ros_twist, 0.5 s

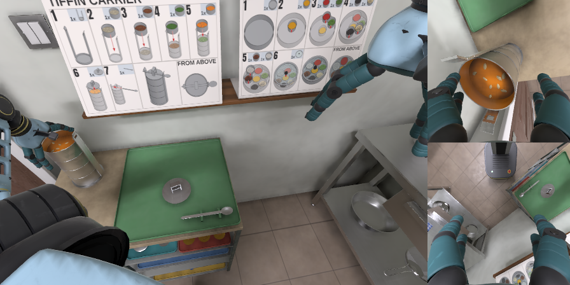R 411 -27 1306, 0 0 -100, 0 100 0, 112, tips 19 -66 131, 19 66 131, -19 66 131, -19 -66 131. L 219 723 998, 26 20 -94, -89 -32 -32, 112, tips 19 70 129, 19 -70 128, -19 -70 129, -19 70 129. Base. Head 31 47. Camera 121 45 1487, 58 35 -73, 52 -85 0

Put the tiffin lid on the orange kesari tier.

right_twist: {linear: {x: -0.001, y: -0.001, z: 0.000}, angular: {x: 0.00, y: 0.00, z: 0.00}}
right_gripper: {position: 0.112}
right_thumb: {thumb_x: 0.000, thumb_y: 0.000, thumb_z: 0.000}
right_index: {index_x: 0.000, index_y: 0.000, index_z: 0.000}
right_middle: {middle_x: 0.000, middle_y: 0.000, middle_z: 0.000}
right_ring: {ring_x: 0.000, ring_y: 0.000, ring_z: 0.000}
left_twist: {linear: {x: -0.021, y: -0.180, z: -0.034}, angular: {x: -0.02, y: 0.09, z: -0.18}}
left_gripper: {position: 0.112}
left_thumb: {thumb_x: 0.001, thumb_y: 0.006, thumb_z: -0.004}
left_index: {index_x: 0.000, index_y: -0.006, index_z: -0.004}
left_middle: {middle_x: 0.000, middle_y: -0.006, middle_z: -0.004}
left_ring: {ring_x: 0.000, ring_y: 0.006, ring_z: -0.004}
cmd_vel: {linear: {x: 0.000, y: 0.000}, angular: {z: 0.000}}
head: {pan: 0.00, tilt: 0.00}
